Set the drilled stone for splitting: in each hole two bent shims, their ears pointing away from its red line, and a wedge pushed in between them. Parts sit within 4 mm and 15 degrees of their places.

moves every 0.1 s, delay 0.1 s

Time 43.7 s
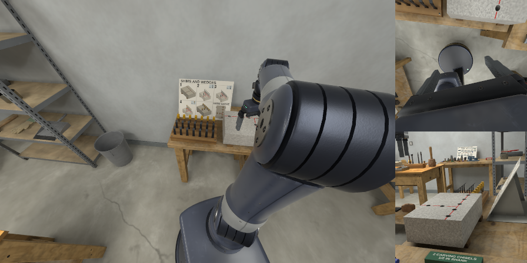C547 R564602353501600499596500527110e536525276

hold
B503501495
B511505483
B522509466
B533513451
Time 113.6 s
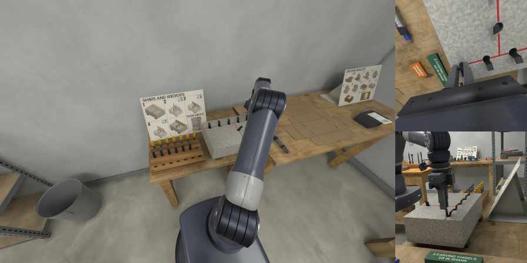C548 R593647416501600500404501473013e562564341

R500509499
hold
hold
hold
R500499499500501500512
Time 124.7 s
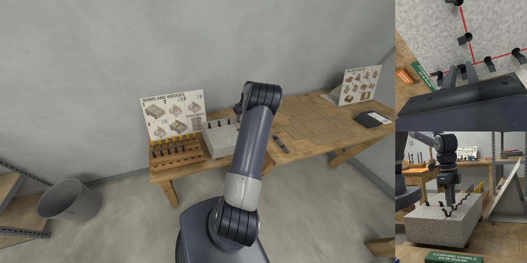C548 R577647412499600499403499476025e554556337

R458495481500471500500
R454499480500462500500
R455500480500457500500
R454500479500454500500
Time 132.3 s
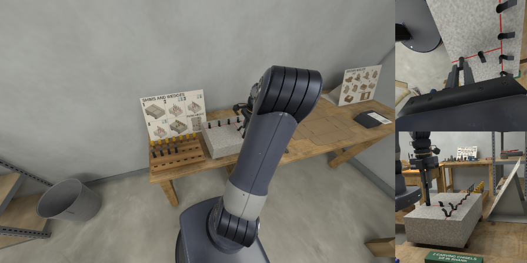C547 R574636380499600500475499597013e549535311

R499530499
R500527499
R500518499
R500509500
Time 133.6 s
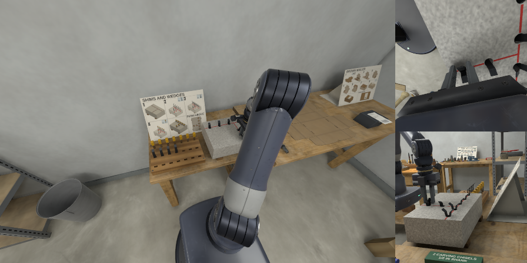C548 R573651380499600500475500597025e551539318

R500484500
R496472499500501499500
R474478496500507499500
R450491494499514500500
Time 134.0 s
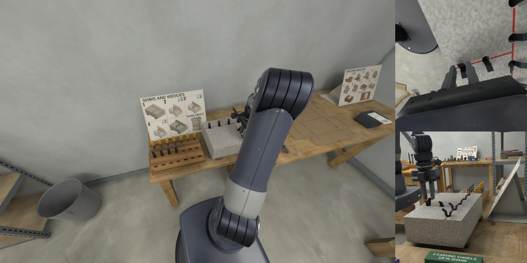C548 R573645380500600500476500597025e550537314

R438498493499522500500
R437500493500527500500
R439501493500528501500
R438502493500529501500
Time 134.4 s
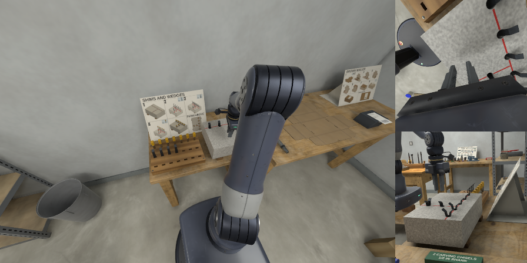C547 R549643378501600500505500600025e540534310

R438503493500529501500
R438503493500529501500
R437504493500529501500
R438506493500529501500
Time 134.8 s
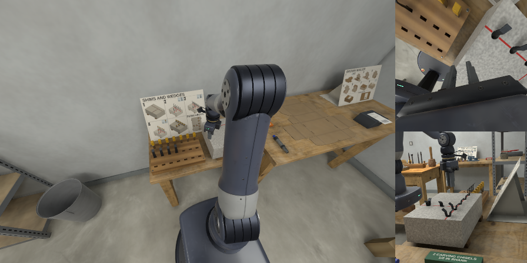C547 R522644375501600500547499588025e530533308

R438507493500529501500
R439508494499529501500
R439511494499529501500
R442514494500528501500
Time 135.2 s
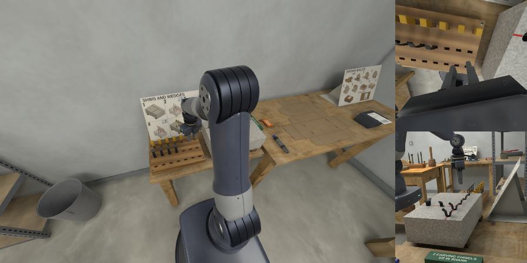C547 R495647372501600500579499561025e519535310

R454517495500524501500
R470517497500518501500
R485511498500510501500
R496504499
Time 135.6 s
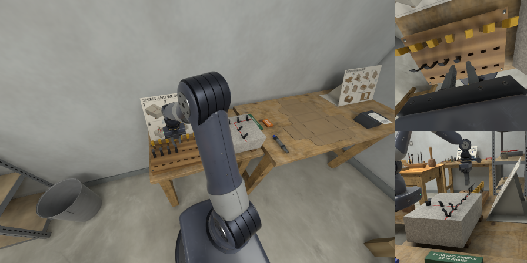C547 R475654370501600500596499529025e509540315

hold
hold
hold
hold
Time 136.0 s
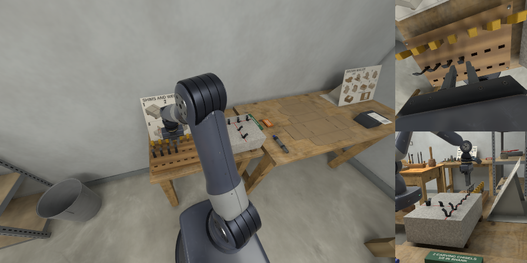C547 R474655370500600500596500527025e508541315

hold
hold
R502499500
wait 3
R500510499
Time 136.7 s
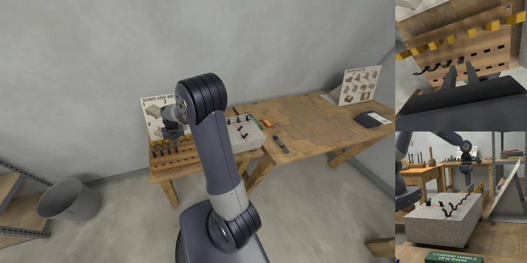C547 R474655370500600500596500527025e508541315

R500520499500501500500
R500520499
R501515500500500500474
R501507500
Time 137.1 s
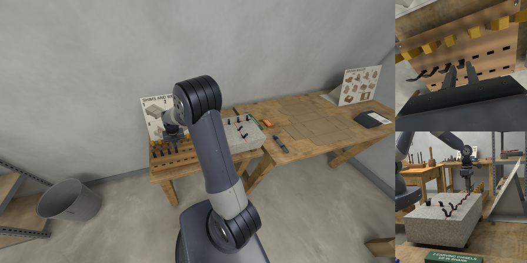C548 R474662370500600500597500526025e506544318

hold
R501499499
hold
hold
R501496500
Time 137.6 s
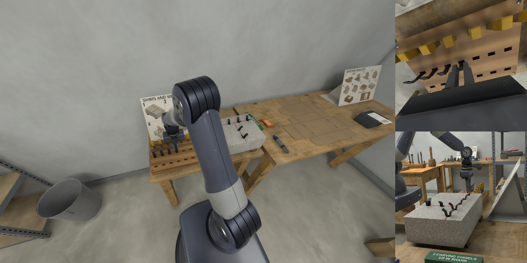C547 R474664370500600500596500526013e505545319

R501479500
R503460500500499500500
R515449503500493500500
R530449507500485500500
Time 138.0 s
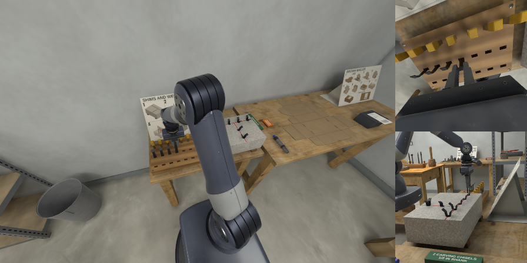C548 R474655370500600500596500527013e508541315

R544457511500478500500
R554466514500473500500
R559475516500472500500
R561479516501471500500
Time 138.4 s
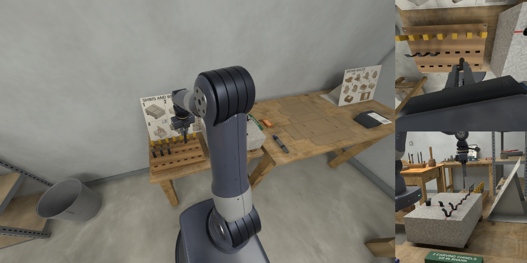C547 R492636375500600500584501555013e520534308

R562484516501471499500
R563486517501470499500
R563489518500470499500
R564491518500471499500
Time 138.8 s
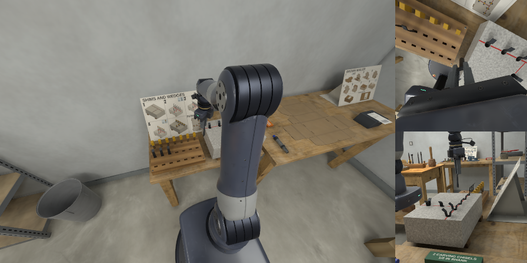C547 R518629382499600500553500585013e530532307

R564494517501471499500
R565495517501470499500
R565497517500470499500
R562499517500471499500
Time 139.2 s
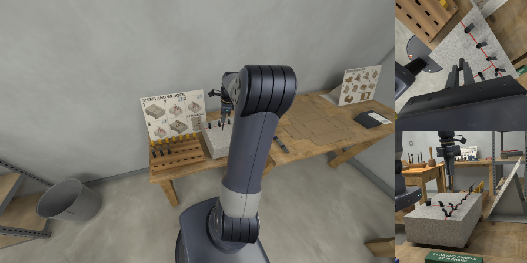C547 R546625389500600500511500599013e538534311

R551501514501476500500
R538502510501482500500
R521501506501490499500
R506500502500497499500
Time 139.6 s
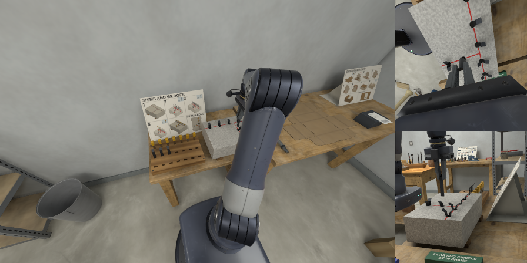C548 R568626395499600500476500597013e547539318

hold
R499500499
R500500499
hold
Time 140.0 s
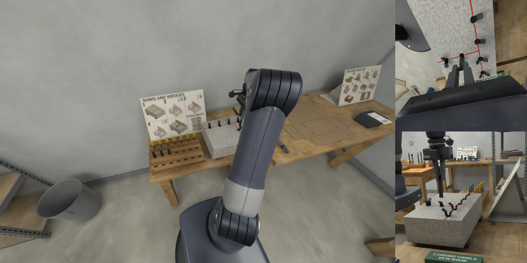C548 R570626396500600500473500596013e548540319

hold
hold
R499499499
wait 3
R499511499501501500500
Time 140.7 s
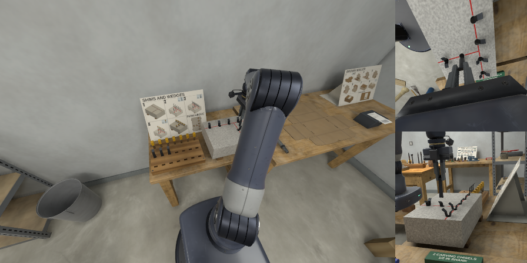C548 R569626396500600500473500596013e548540319

R499522499501502500500
R499524499
R500522499
R499526499
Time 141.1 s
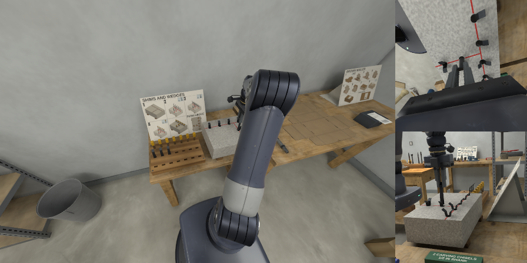C548 R569634396500600500475500597013e548541321

R499530499501500500500
R499530499
R500526499
R500518499
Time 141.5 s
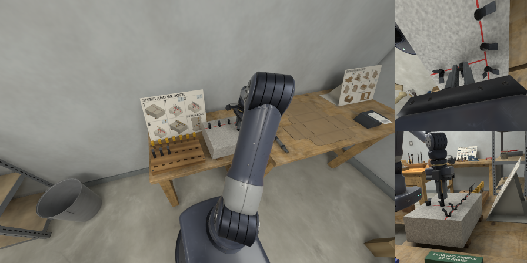C548 R569647396500600501475499597013e549544325

R500510499
hold
hold
hold
R500499499500500500512
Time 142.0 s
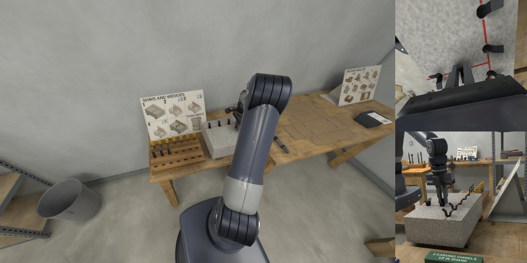C548 R569651396500600501475499597013e550546327

hold
hold
hold
R500491499
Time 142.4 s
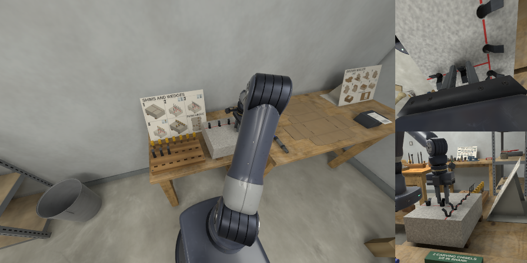C548 R569651396500600501475499597025e550546327

R500477499499500500500
R487474496499504500500
R463484490499510500500
R446495485500516500500
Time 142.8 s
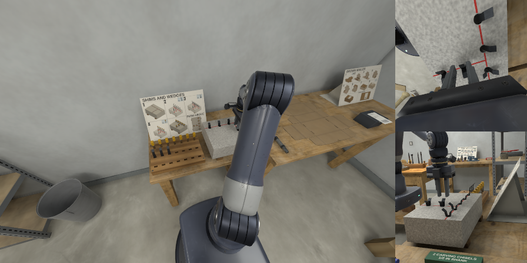C548 R564643395500600500479500598025e548543324

R443499483500521500500
R442500483500524501500
R442501483499525501500
R442502483499526501500
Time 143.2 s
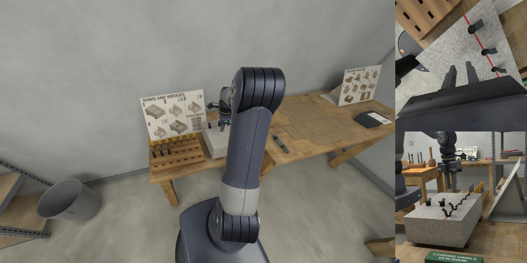C548 R540643388500600500511500599025e538538318

R442502483500526501500
R443502483500525500500
R443503484500525500500
R442504484500526501500
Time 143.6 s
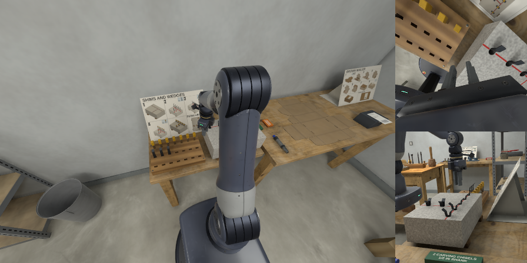C547 R514644381501600500547499588025e528536313

R444505484499526501500
R444506484499525501500
R443507484500525501500
R444509484500526501500
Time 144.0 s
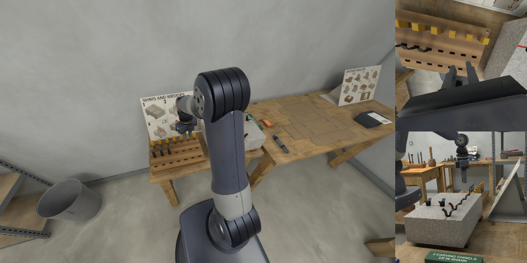C548 R489647374501600500576500565025e518537312

R444511484500526501500
R452514486500523501500
R464516490500518501500
R480513495500512501500
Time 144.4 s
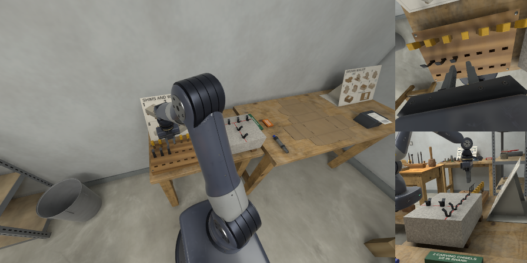C547 R467652368501600500594499534025e506540313

R492507498
hold
hold
hold
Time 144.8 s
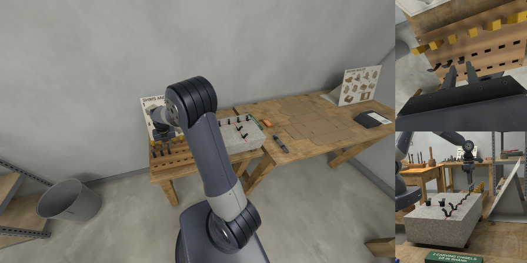C547 R463655367500600500596500527025e503543314

hold
hold
R502499500
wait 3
R501510500500501500500
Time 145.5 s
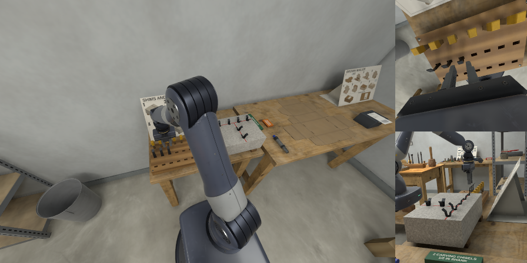C547 R464655367500600500596500527025e503542314

R501520500
R501521500
R501514499500500500474
R501507499
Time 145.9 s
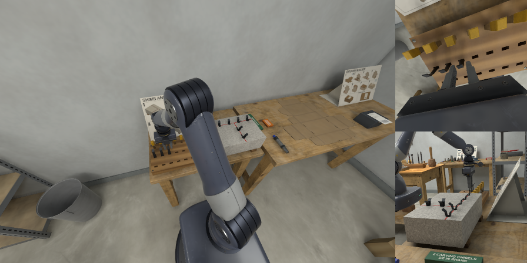C548 R464662367500600500597500526025e501545317

hold
hold
R501496500
R501479500
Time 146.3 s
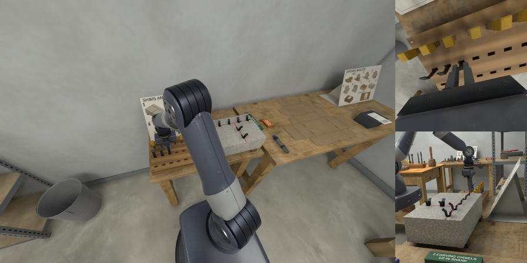C547 R464664367500600500597500526013e500546318

R503460501500502500500
R514450505500513500500
R527452510499526500500
R539459515499538500500
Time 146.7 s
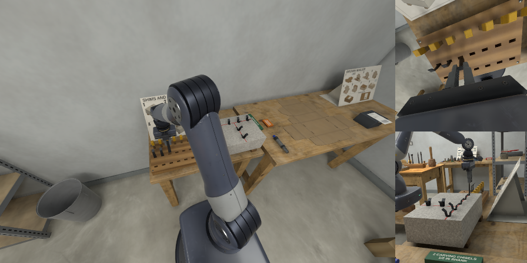C547 R466650368500600500598500518013e506540312

R547468519500546500500
R552475522500549500500
R554480522500550500500
R555483522500551499500
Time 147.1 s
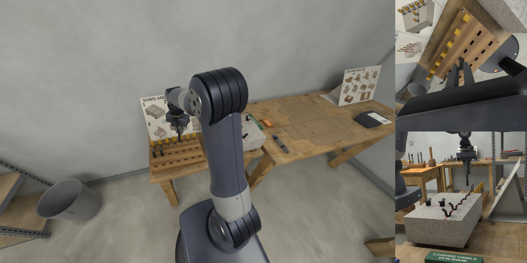C547 R485635376499600500589500455013e517535309

R555486523500550499500
R556488524500550499500
R557490523500551500500
R556492523500550500500
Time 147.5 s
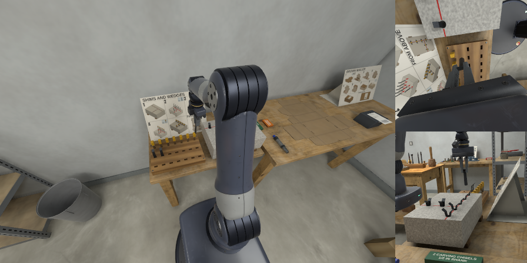C548 R509628386500600500532500405013e526535311

R557493523500551500500
R556495524500550499500
R556496523500550499500
R556497523500551500500
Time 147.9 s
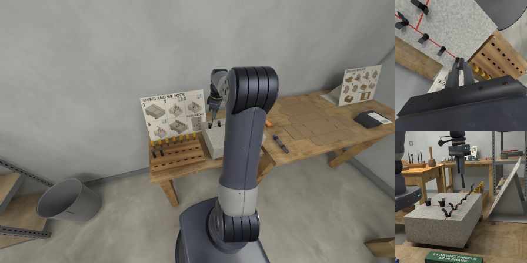C547 R533626397500600500458500409013e534537317

R555498523500549500500
R546501519500541500500
R533502513500530499500
R518501507500517499500
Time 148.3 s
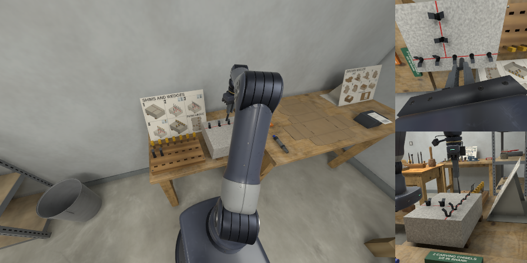C548 R556625406499600499409499459013e543544326

hold
hold
hold
hold
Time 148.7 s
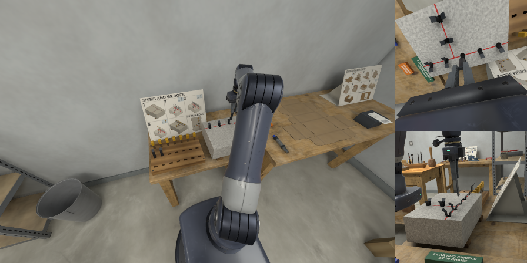C548 R561626408500600499404500473013e545546328

hold
R499499498
R498499498
hold
hold
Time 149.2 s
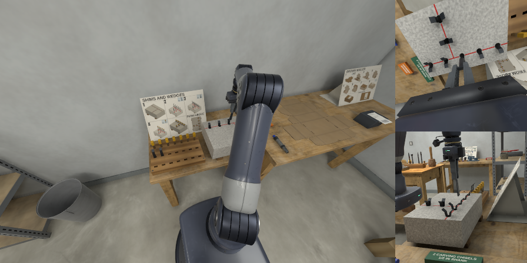C548 R560626408500600500404500473013e545545328

hold
R500511499500501501500
R500522499499503501500
R500524499
R500522500
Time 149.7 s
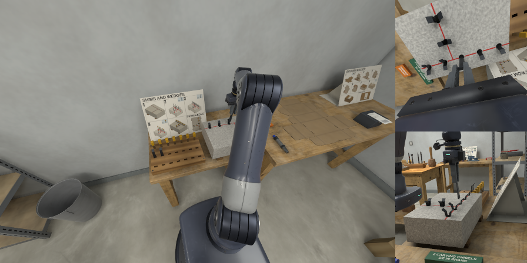C548 R560631408499600499403499475013e545547329

R500526499
R500530499
R500530498
R500526498
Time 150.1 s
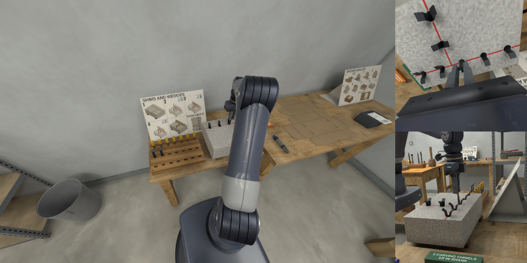C548 R560642408499600498403499475013e546550332

R501517499
R501509499
R500503499
R500500499
